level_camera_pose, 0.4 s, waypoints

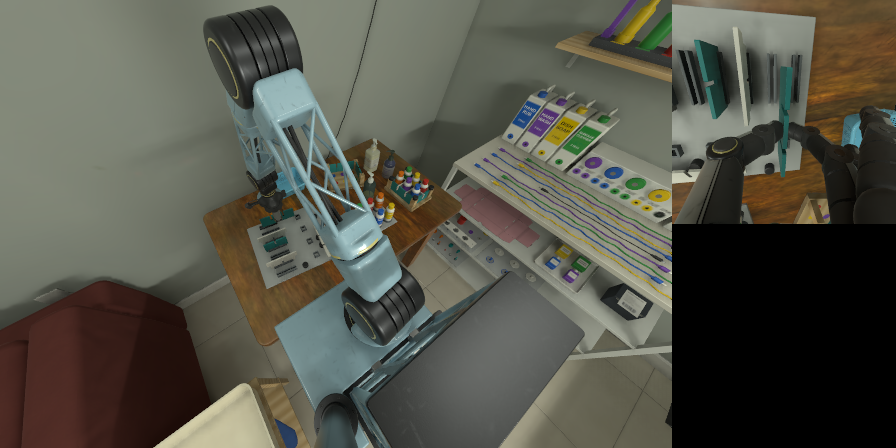R -276 828 625, -6 99 14, -42 -15 89, 0, tips 0 -11 174, 30 103 173, 0 11 177, -30 98 176. Camera 948, 0 82 57, 100 0 0
R431707406494599514458485589000t500500500i500500500m500500500r500500500

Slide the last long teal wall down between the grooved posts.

R460699429491597524465475590000t500532480m500450463
